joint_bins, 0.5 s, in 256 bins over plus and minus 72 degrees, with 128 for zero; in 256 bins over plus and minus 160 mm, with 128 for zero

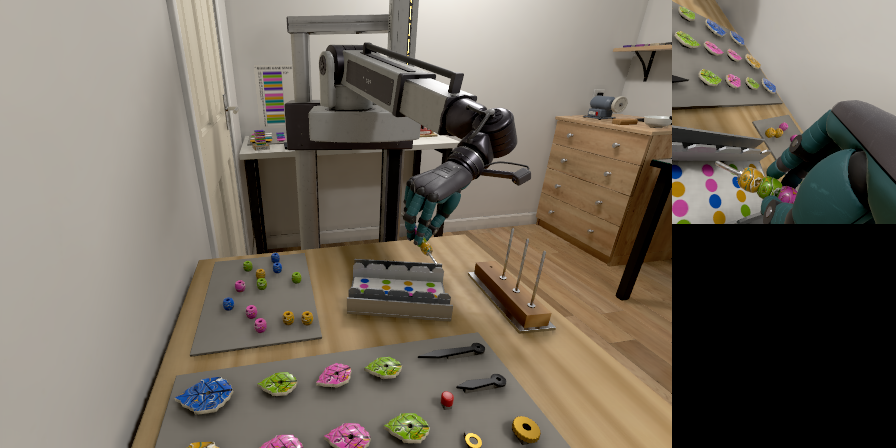R joints -25 79 131 -56 -79 86, 685 116 103, 7 -32 -94, 60 -74 29, 12, tips 15 34 122, 23 62 123, 6 61 122, -8 29 64, -17 31 57. Torso joints 683. Camera 1247 -14 372, -92 -3 -40, -2 100 -2

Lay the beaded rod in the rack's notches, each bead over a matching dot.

136 130 129 138 126 154 0 128 128 128 128 128 128 128 128 128 128 128 128 128 128 128 128
